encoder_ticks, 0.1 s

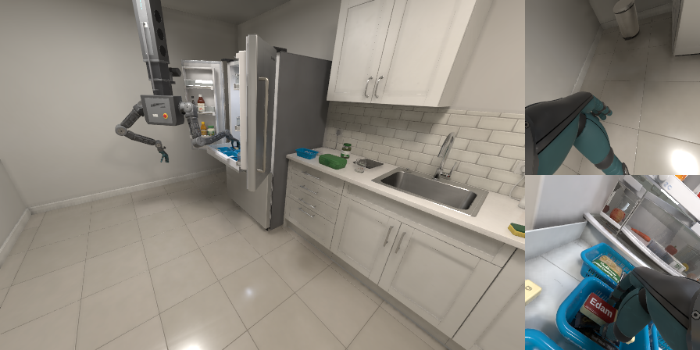R joints -18 13 35 111 7 -62 20, 369 -586 864, 6 -8 -100, 71 -70 10, 28, tips 15 21 125, 21 63 126, 4 64 126, -13 64 122. L joints -40 39 -28 117 -7 -53 51, 145 221 689, -35 0 -94, -94 0 35, 96, tips 15 12 123, 21 -106 124, 4 -106 125, -13 -107 122. Torso joints 514. Base. Camera -1749 -1280 1472, 90 16 -40, 18 -98 3
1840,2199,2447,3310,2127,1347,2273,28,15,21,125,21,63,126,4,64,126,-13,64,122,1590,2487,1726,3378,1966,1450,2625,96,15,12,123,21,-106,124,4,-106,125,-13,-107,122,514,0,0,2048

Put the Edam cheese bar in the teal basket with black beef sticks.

1839,2197,2447,3302,2126,1356,2273,13,15,35,123,20,55,124,4,61,125,-13,62,121,1590,2486,1726,3378,1966,1449,2624,96,15,12,123,21,-106,124,4,-106,125,-13,-107,122,514,0,0,2048
